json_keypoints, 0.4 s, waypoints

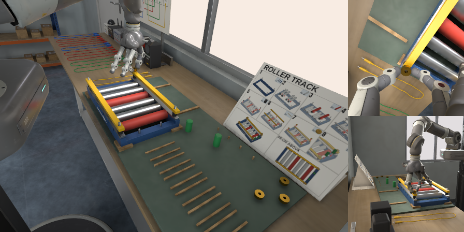R 414 601 945, 0 0 -100, -67 -74 0, 25, tips 0 -25 176, 30 124 157, 0 24 178, -30 125 157. Base. Camera 341 -391 1363, 24 78 -58, 97 -24 8
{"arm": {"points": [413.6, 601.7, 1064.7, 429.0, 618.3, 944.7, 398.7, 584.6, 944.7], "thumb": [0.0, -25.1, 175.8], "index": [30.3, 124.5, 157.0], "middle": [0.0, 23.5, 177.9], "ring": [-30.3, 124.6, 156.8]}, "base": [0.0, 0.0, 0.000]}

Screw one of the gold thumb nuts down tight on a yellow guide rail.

{"arm": {"points": [414.4, 601.4, 1064.5, 426.8, 604.1, 944.5, 401.9, 598.1, 944.5], "thumb": [0.0, -11.5, 170.9], "index": [30.3, 115.3, 164.3], "middle": [0.0, 1.6, 169.8], "ring": [-30.3, 116.0, 163.9]}, "base": [0.1, 0.0, 0.001]}
